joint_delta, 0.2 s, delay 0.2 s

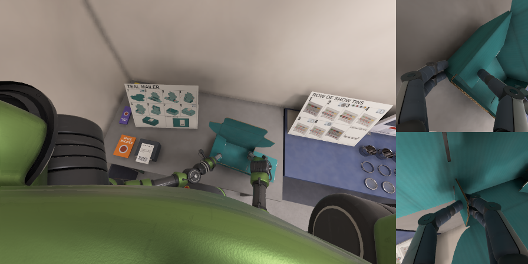R joints 3 -22 93 -32 -49 -56, 401 -242 51, 55 24 -80, 5 95 32, 0, tips 0 -5 141, 12 6 148, -12 8 146. L joints -57 -23 86 -106 -17 -87, 330 -13 59, 53 -14 -84, 50 -74 44, 55, tips 0 38 145, 12 -33 146, -12 -36 146. Torso joints 821. Base. Camera 84 15 1002, 38 9 -92, 24 -97 0

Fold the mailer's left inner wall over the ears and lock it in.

R497505482496500505501t500523487i500473486m500476487 L499514514808492183480t500494500i500503500m500504500 T499 B500500500
